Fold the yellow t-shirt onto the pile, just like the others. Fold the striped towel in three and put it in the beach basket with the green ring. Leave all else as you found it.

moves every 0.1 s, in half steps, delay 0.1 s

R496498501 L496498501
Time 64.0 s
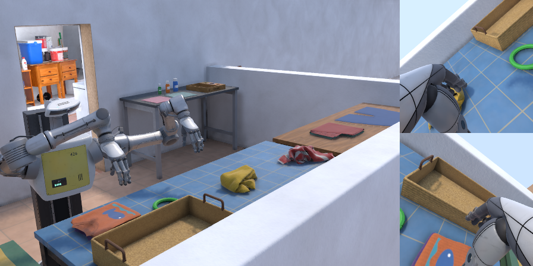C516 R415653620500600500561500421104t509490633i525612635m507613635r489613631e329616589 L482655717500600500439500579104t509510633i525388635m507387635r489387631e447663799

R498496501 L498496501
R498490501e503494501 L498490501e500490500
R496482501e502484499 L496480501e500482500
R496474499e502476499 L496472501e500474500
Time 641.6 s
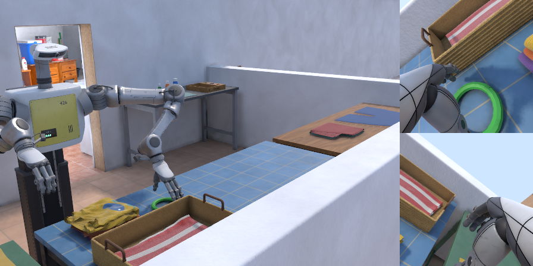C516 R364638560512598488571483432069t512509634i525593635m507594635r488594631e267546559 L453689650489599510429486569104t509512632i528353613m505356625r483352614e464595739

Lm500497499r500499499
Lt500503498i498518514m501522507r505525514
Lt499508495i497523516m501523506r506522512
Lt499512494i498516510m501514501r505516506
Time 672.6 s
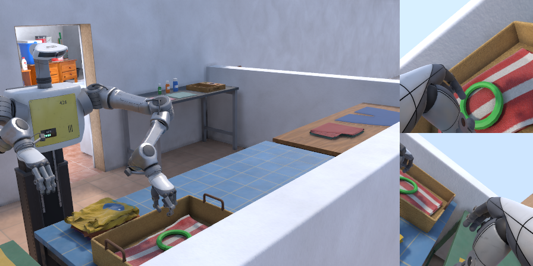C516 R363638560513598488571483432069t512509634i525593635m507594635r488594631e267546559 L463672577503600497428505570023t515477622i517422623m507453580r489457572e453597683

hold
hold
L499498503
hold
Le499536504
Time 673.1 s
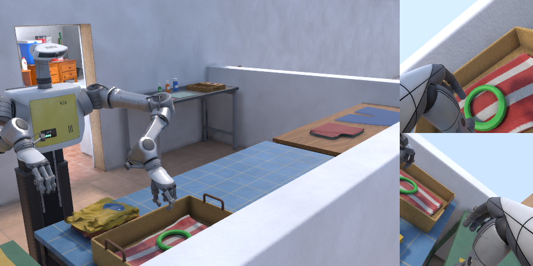C516 R363638560513598488571483432069t512509634i525593635m507594635r488594631e267546559 L463668577503600497428504570023t515477622i517422623m507453580r489457572e454594683

Le498574513
Le493588511
Le486590509
Le480590502
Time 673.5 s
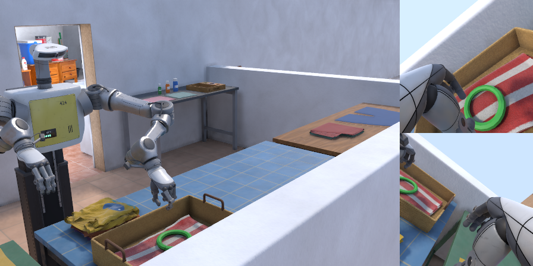C516 R363638560513598488571483432069t512509634i525593635m507594635r488594631e266546559 L463667577503600497428504570023t515477622i517422623m507453580r489457572e454606686

L499500503e472588499
Le467584494
Le459584490
Le453580486
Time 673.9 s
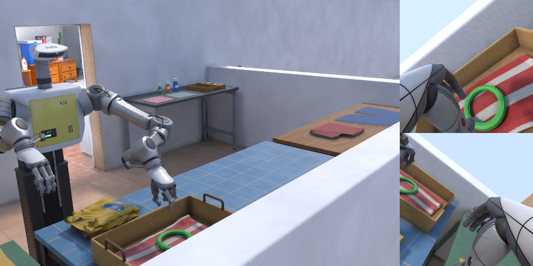C516 R363638560513598488571483432069t512509634i525593635m507594635r488594631e266546559 L463667577503600497428504570023t515477622i517422623m507453580r489457572e449624686

Rt500499500i500501500m500501500r500501500 L499496504t500502500i500498500e451572484
Rt499495500i500505500m500504500r500505500 L499480521499498496500t499505501i499495501e473546502
Rt499492500i500508500m500508500r500508500 L497458543496498495500t498508504i499492504
Rt498490500i500510500m500510500r500510500 L496444554496500495500t498511508i500492507
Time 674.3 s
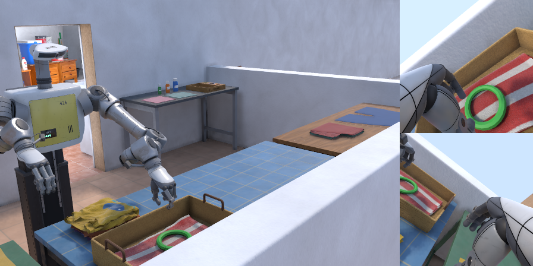C516 R363638560513598488571483432072t511507634i525595636m507595635r488595631e267546559 L463666579503600496428505569026t515478622i517420624m507453580r489457572e441638685

Rt498489500i500510500m500511500r500511500 L497442556497500497500t497511510i500491509
Rt498490499i500509500m500511500r500509500 L496444554497500497500t497512507i500492507
Rt499493499i500504500m500508500r500508500 L494446552499500496500t498511504i500489505
Ri500504499 L492460559499502496500t498510501i500488502
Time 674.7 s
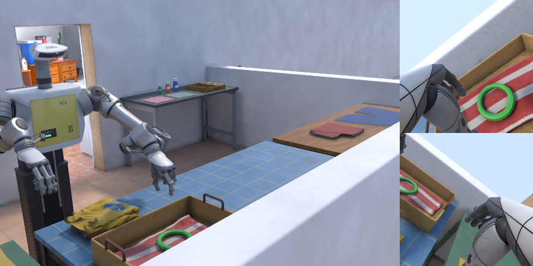C516 R363638560513598488571483432099t509493634i525609636m507608636r488609631e267546559 L463654590507600493428510569046t512492632i516407634m507453580r489457572e445638694

L491474570t498510500i500489501
L489482577500500500500t499508500i501490499
L487484578500500500500t499508499i501493498
L487484576499500498500i500495499e513502561
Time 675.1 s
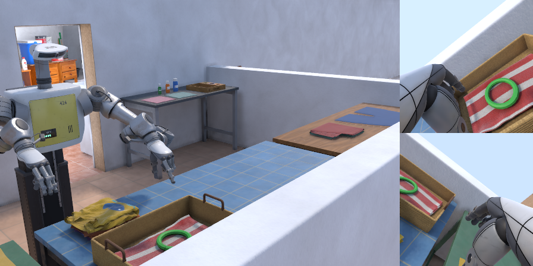C516 R363638560513598488571483432104t509490633i525612635m507612636r488613632e267546559 L461648603509599492429512569066t509505634i516392636m507453580r489457572e448640705

L489484575
L489486575500500500500
L489486575
L489484577500500500500
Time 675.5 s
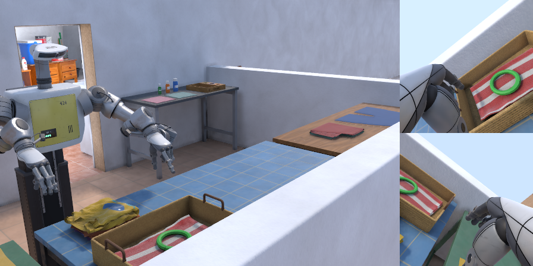C516 R363638560513598488571483432104t509490633i525612635m507612636r488613632e267546559 L459645619510599490429514569073t509510633i516387634m507453580r489457572e450641719

L489484575499500498500
L487484576
L487484576500500500500
L487486576498502501500
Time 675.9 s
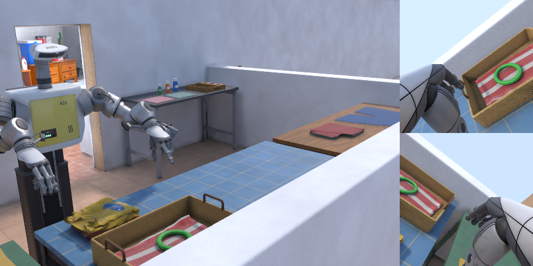C516 R363638560513598488571483432104t509490633i525612635m507612636r488613632e267546559 L457641635512599489429516568073t509510633i516388634m507453580r489457572e451641732

L488486573499502498500
L490488560
L491486539499500498500e477536506
L493488532e428618429
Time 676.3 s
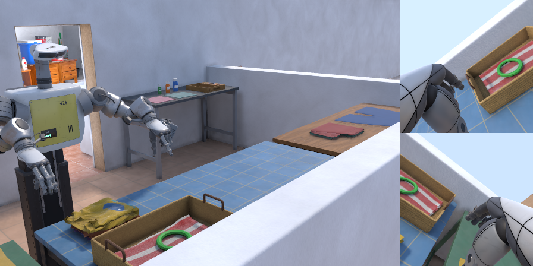C516 R363638560513598488571483432104t509490633i525612635m507612636r488613632e267546559 L455639650513598488429518569073t509510633i516388634m507453580r489457572e449640747

L498492532e391654371
L496502527e406610385
Le456544441
hold
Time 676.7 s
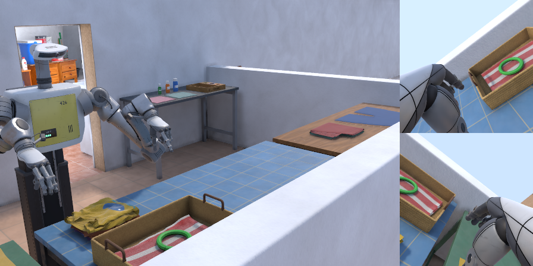C516 R364638560512598488571483432104t509490633i525612635m507612636r488613632e267546559 L455637656512598487430518569073t509510633i516388634m507453580r489457572e432665729

hold
hold
hold
hold
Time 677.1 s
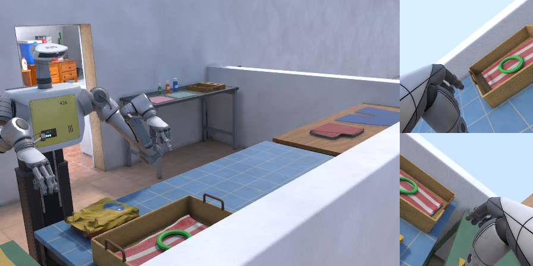C516 R363638560513598488571483432104t509490633i525612635m507612636r488613632e267546559 L455637657513598488429518569073t509510633i516388634m507453580r489457572e430666727

hold
hold
hold
hold
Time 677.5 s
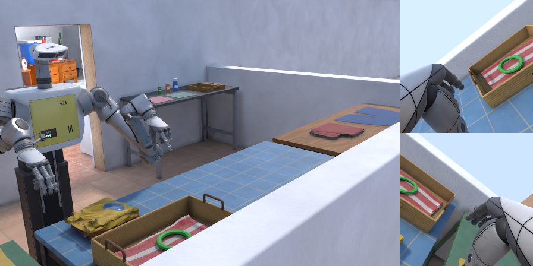C516 R363638560512598488571483432104t509490633i525612635m507612636r488613632e267546559 L455637657513598488429518569073t509510633i516388634m507453580r489457572e430666726

hold
hold
hold
hold
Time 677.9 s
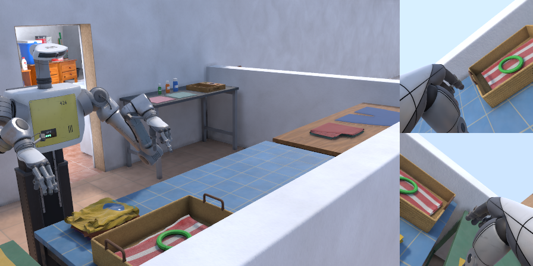C516 R363638560512598488571483432104t509490633i525612635m507612636r488613632e267546559 L455637657513598488429518569073t509510633i516388634m507453580r489457572e431666726

hold
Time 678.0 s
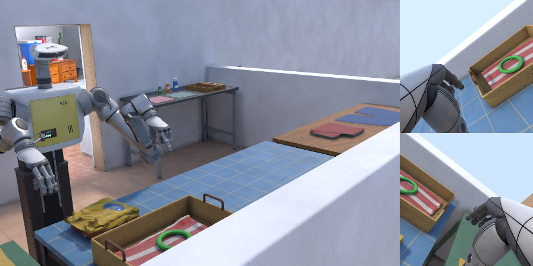C516 R363638560512598488571483432104t509490633i525612635m507612636r488613632e267546559 L455637657513598488429518569073t509510633i516388634m507453580r489457572e431666726

hold
hold
hold
hold
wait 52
done
